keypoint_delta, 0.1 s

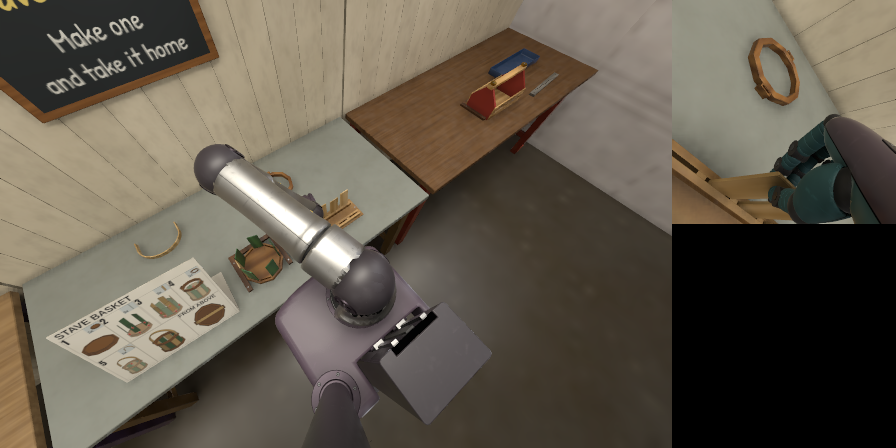R -106 902 531, 25 95 20, -62 0 79, 0, tips 14 38 125, 22 53 126, 3 54 125, -10 40 66, -22 39 59. Base. Camera 1033, 0 88 47, 100 0 0

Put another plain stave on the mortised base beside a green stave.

R481464493496500507501500500t500506498i499495498m500498499r500500500l501500501 B500500500
